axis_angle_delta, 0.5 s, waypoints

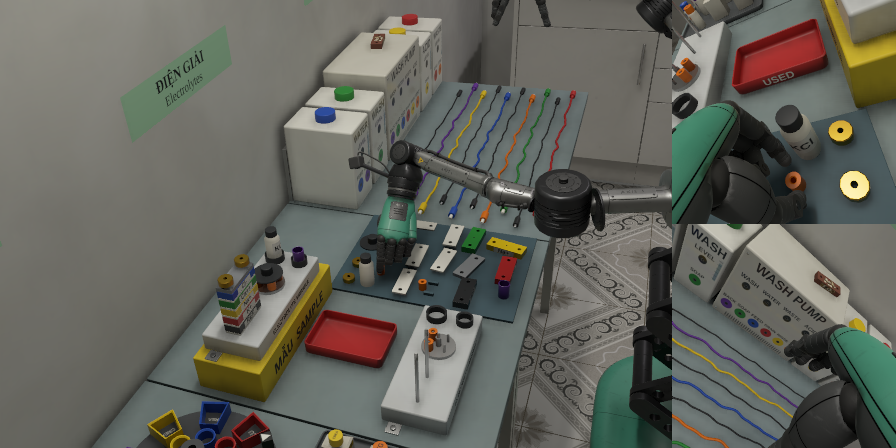R 518 -298 339, 0 0 -100, 100 0 0, 96, tips 15 -12 123, 21 106 124, 4 106 125, -13 107 122, -28 104 102. L 691 301 37, 22 5 -97, 24 -97 0, 14, tips 15 -27 124, 15 -67 126, 7 -43 74, -10 -40 66, -21 -39 59. Base. Camera 292 1412 929, 34 -76 -56, -93 -35 -8

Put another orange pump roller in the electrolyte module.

right position: 0.0 0.0 0.0
left position: 0.0 0.0 -1.3; gripper: 1.3; thumb: 0.0 -0.1 0.0; index: 0.0 0.2 -0.1; middle: 0.0 -0.1 -0.1; ring: 0.0 0.0 0.0; little: 0.0 0.0 0.0
base: 0.0 0.0 0.0
